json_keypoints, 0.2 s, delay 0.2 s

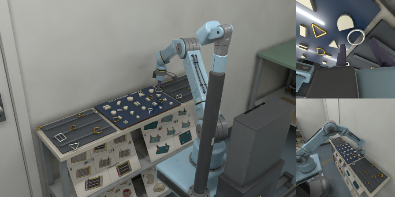R 629 -193 894, 5 6 -100, 66 -75 -1, 53. Base. Camera -662 1002 1847, 65 -56 -51, -64 -77 3
{"arm": {"points": [622.7, -200.2, 1013.4, 604.8, -166.2, 894.0, 653.3, -220.7, 893.5]}, "base": [0.0, 0.0, 0.000]}

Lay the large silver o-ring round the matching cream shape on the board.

{"arm": {"points": [624.2, -200.5, 998.0, 606.3, -167.6, 878.2, 654.8, -222.1, 878.3]}}
